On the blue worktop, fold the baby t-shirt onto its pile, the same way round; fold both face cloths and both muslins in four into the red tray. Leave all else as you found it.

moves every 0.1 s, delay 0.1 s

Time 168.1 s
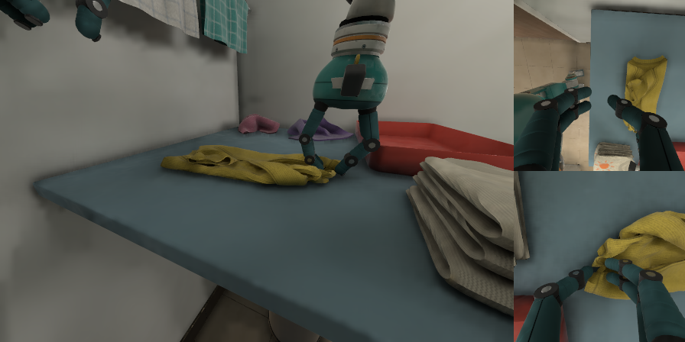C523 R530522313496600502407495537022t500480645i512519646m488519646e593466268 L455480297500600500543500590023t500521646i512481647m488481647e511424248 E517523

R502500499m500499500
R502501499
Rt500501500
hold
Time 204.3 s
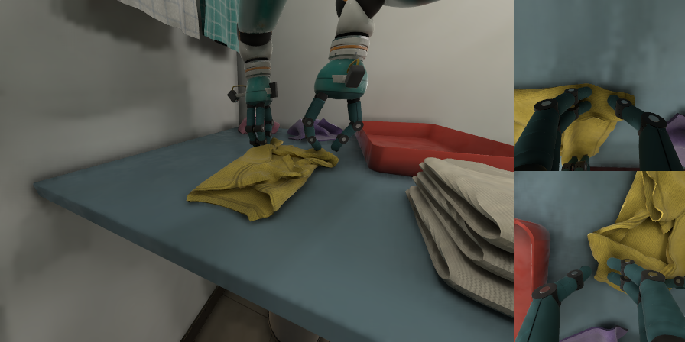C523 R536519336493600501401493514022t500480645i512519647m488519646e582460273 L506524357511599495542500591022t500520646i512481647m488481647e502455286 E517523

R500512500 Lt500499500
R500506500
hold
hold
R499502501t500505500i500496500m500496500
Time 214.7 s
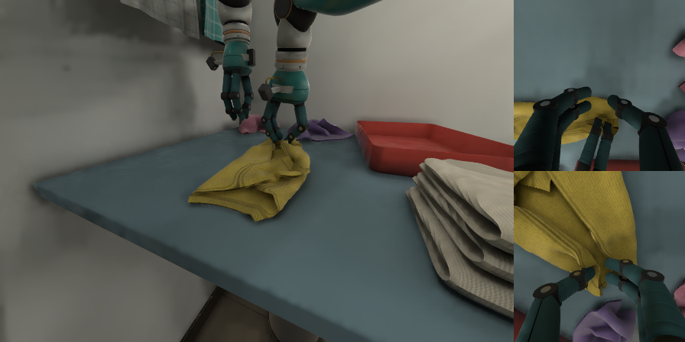C523 R516519353500597524426484565015t500484643i512517645m488516645e560459278 L492507363504600498543500590022t500520646i512481646m488481647e497447290 E517523

Rt500493502
hold
hold
hold
R501494499499498500500t500499500i500502500m500501500 Lt500504500i500496500m500496500
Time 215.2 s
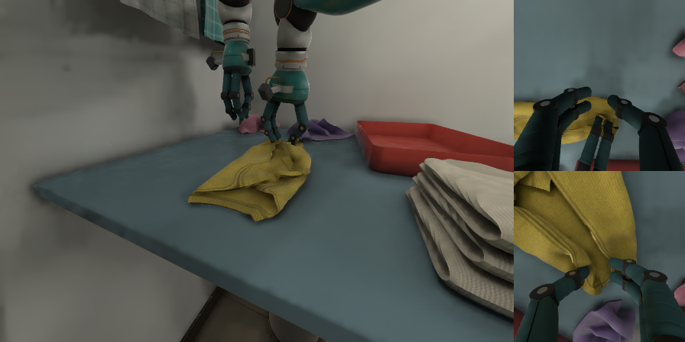C523 R516519353500597524426484565027t500477645i512521647m488522647e560459278 L492507363504600498543500590022t500520646i512481646m488481647e497447290 E517523

R502487498498495500500 L501500500
R503484498498491499500 L502500499499500499500
R504485497498487499500 L502500499
R505489497498485499500 L502500499
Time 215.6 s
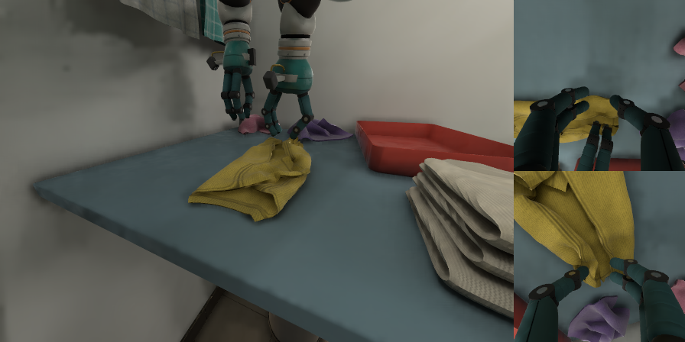C523 R517513352498598521418486555029t500476646i512523647m488523647e562456278 L492507363505600497543500590030t500524646i512477646m488477647e496447290 E517523

R505494497499485498500 L502500499500500499500
R504497497500485498500 L503500499
R504496497500484499500 L502500499500500499500
R505496497500484499500 L503500499499500499500
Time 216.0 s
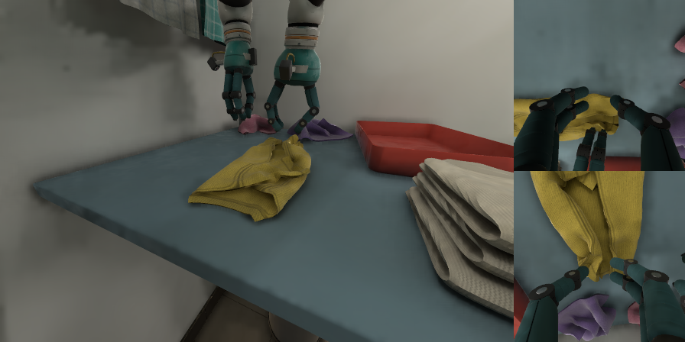C523 R519511350496598520407489535030t500476646i512523647m488523647e565455277 L493507362506600497543500590030t500524646i512477646m488477647e497447290 E517523

R505497497500484499500 L503500499
R505497498500484499500 L502500499500500499500
R505497498500484498500 L503500499500500499500
R504497497500484498500 L503500499
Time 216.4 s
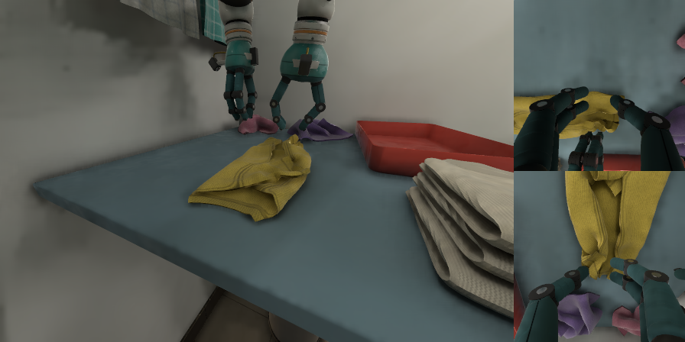C523 R521509349493598519401491511030t500476646i512523647m488523647e569455277 L495507362508600497543500590030t500524646i512477646m488477647e497447290 E517523

R505497497500484499500 L503501499499500499500
R505498498500484499500e506497498 L503500499
R505498498500485499500 L502500499500500499500
R505497498500484498500 L503500498500500499500
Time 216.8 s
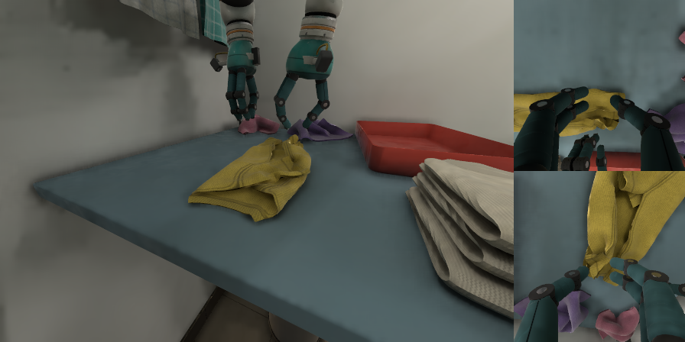C523 R523508348490598517401492487030t500476646i512523647m488523647e571455276 L496507361509600496543500590030t500524646i512477646m488477647e497447289 E517523

R505499497500484498500 L503500498
R505499497500484499500 L503500499
R505498498500484499500 L503500499499500499500
R505498498500484498500 L504500498
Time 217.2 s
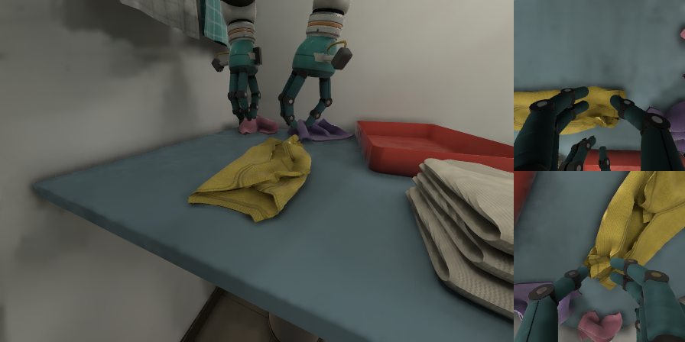C523 R525508347488598515406494466030t500476646i512523647m488523647e573455276 L497507361510599496542500591030t500524646i512477646m488477647e497447289 E517523

R505499498500485498500 L503500498500500499500
R505499498500485499500 L504500498500500499500
R505499498500484499500 L504500499
R505499498500484499500 L504500499
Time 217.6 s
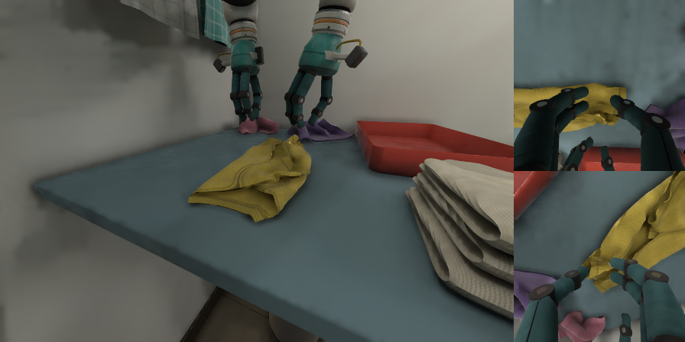C523 R527507346487598512417496445030t500476646i512523647m488523647e574456275 L498507360511599495542500591030t500524646i512477646m488477647e498447289 E517523

R505499499500484498500 L504500498499500499500
R505500499500484498500 L504500498
R505500498500484499500e502497499 L504500498500500499500
R505500498500484499500 L504500498500500499500
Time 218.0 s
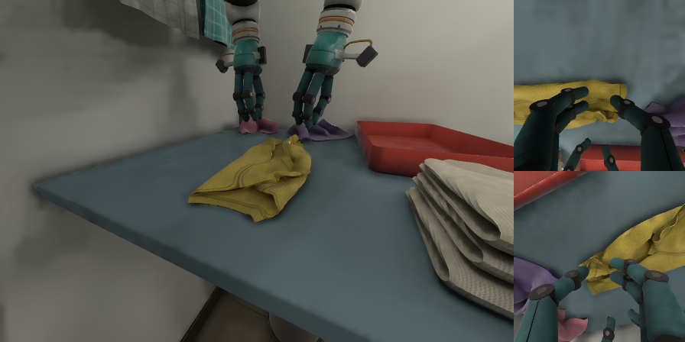C523 R529507345487599509433497426030t500476646i512523647m488523647e575456275 L500507359512599494542500591030t500524646i512477646m488477647e498447288 E517523

R505499499501485498500 L504499498
R503500499500488499500 L503500499
R503500499500491499500 L502500500500500499500
R502500499500495500500
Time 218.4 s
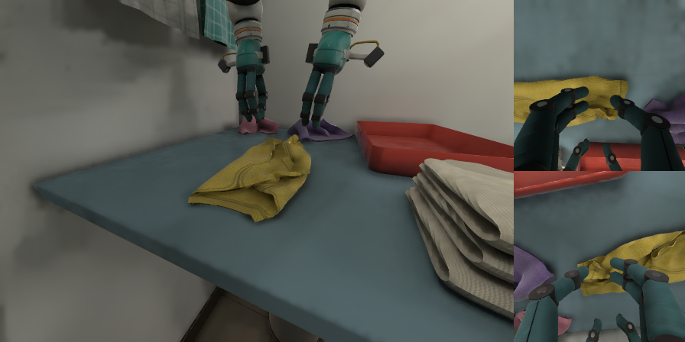C523 R531507345486599507449499414030t500476646i512523647m488523647e575455275 L502507358513599494542500591030t500524646i512477646m488477647e499447288 E517523

hold
R500500500
hold
B501500500
B509499500
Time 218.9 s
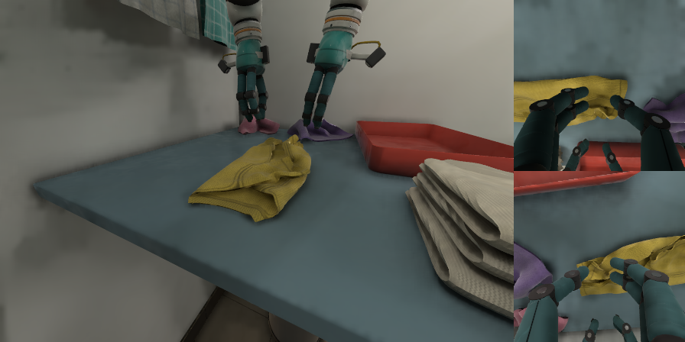C523 R532507344486599506452499413030t500476646i512523647m488523647e575456275 L502507358514599494542500591030t500524646i512477646m488477647e499446288 E517523

L500500500 B522497500
B530496500
B527497500
B514499500
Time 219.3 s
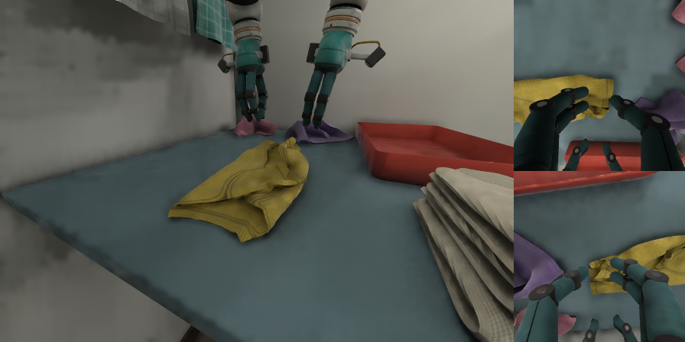C523 R532507344486599506451499413030t500476646i512523647m488523647e575456273 L502507358514599494542500591030t500524646i512477646m488477647e498446286 E517523

hold
hold
hold
hold
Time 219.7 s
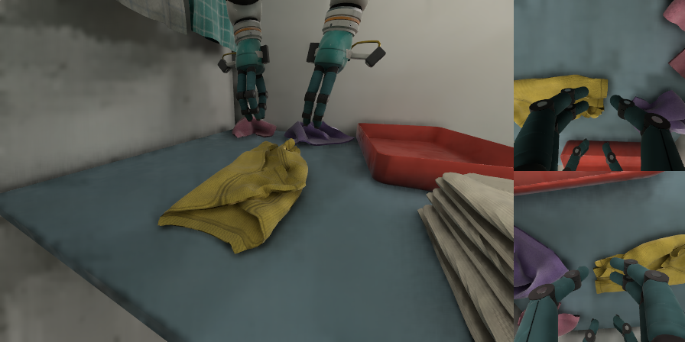C523 R531507344486599507452499413030t500476646i512523647m488523647e576456275 L502507358514599494542499591030t500524646i512477646m488477647e499447288 E517523

hold
hold
hold
R497502501500499501500 L501504499499500500500
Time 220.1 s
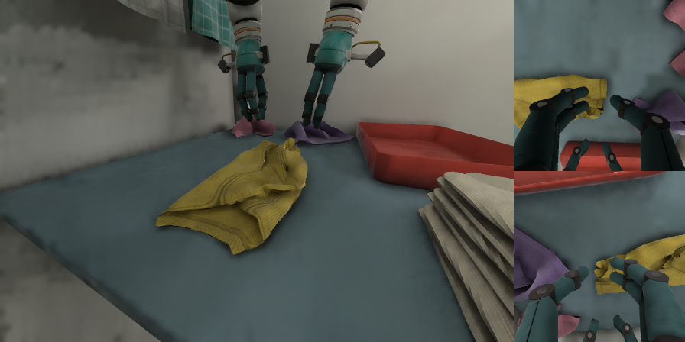C523 R532507344486599506451499413030t500476646i512523647m488523647e576456275 L502507358514599494542500591030t500524646i512477646m488477647e499446288 E517523

R493506503500498502500 L503509499498500499500
R489509504499498504500 L505513498497500499500
R488510504499497505500 L505515497496500498500
R489513503500496505500 L505517497495501498500
